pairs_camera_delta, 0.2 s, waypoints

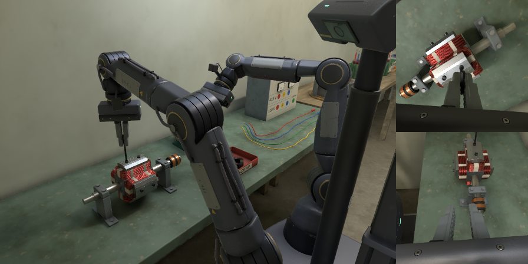R 10 -52 963, -57 81 -15, -70 -38 61, 20. L -219 28 835, -1 91 41, -99 4 -11, 4. Base. Camera 599, 1 -91 -41

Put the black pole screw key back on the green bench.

R: position x=+0 y=+0 z=+0 rotation rx=+0.0 ry=+0.0 rz=+0.1 | L: position x=+0 y=+2 z=+1 rotation rx=-0.1 ry=+3.2 rz=+1.4 grip=-4 | base forward=+0 left=+0 turn_left=+0.0
